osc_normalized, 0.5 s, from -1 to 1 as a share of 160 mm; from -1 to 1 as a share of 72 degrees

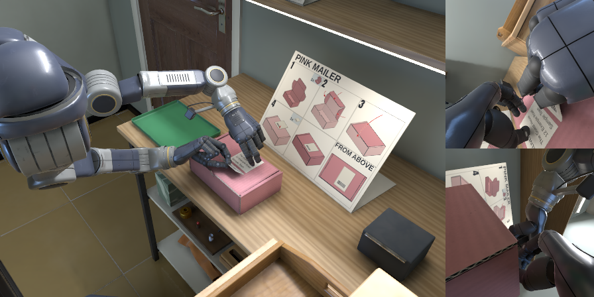R 508 -77 92, 45 -81 -38, 64 0 77, 0, tips 15 42 123, 23 53 125, 6 54 124, -10 43 56, -22 42 51. L 579 -105 90, 24 -36 -90, 37 89 -26, 22, tips 14 -29 124, 23 -66 125, 6 -66 125, -10 -40 66, -21 -39 60. Base. Camera 5 -684 789, 49 60 -63, 77 -64 -1

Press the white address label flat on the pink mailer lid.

[0.000, 0.000, 0.000, 0.000, 0.000, 0.000, 1.00, 0.000, 0.000, 0.000, 0.000, 0.000, 0.000, 0.000, 0.000, 0.000, 0.000, 0.000, 0.000, 0.000, 0.000, 0.000, -0.001, 0.002, -0.001, 0.000, 0.000, 0.000, 0.44, 0.016, 0.018, 0.010, 0.000, 0.000, 0.000, 0.000, 0.000, 0.000, 0.000, 0.000, 0.000, 0.000, 0.000, 0.000, 0.000, 0.000, 0.000]
